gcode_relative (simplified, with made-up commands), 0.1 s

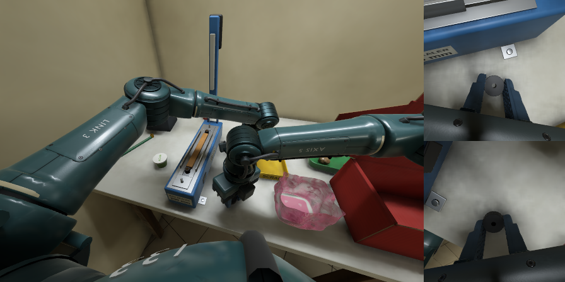R 322 13 16, 1 0 -100, 73 -68 1, 28. L 533 49 19, 22 42 -88, 88 -47 0, 27. Base. Head 14 40. Camera 111 21 404, 74 19 -64, 25 -97 0

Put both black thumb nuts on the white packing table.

T1 G91 G1 X0.5 Y0.1 Z0.0 A0.0 B0.0 C0.0 S42.4
T2 G91 G1 X0.4 Y0.1 Z0.0 A0.0 B0.0 C0.0 S41.8
